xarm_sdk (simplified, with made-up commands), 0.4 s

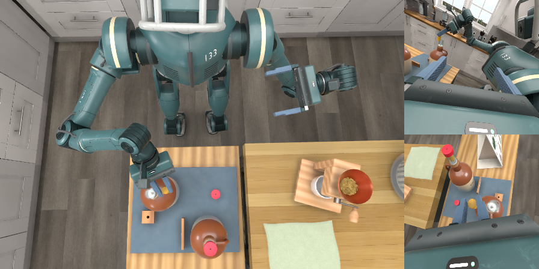R 502 -104 353, 62 21 -75, 32 -95 0, 21. L 249 237 425, 12 -99 -7, -98 -13 18, 110. Base. Camera 502 5 1111, -21 2 -98, 7 100 0
right.set_servo_cartesian([502.0, -103.9, 352.8, -179.9, -41.1, 18.7])
right.set_gripper_position(163)
left.set_servo_cartesian([249.3, 237.3, 425.1, 111.2, -79.0, -13.8])
left.set_gripper_position(850)
base.move(0.0, 0.0, 0.0)

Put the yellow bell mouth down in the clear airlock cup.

right.set_servo_cartesian([509.5, -155.4, 354.6, -180.0, -41.0, 16.1])
right.set_gripper_position(133)
left.set_servo_cartesian([249.3, 237.2, 425.2, 111.3, -79.0, -13.9])
base.move(-0.1, 0.0, 0.0)
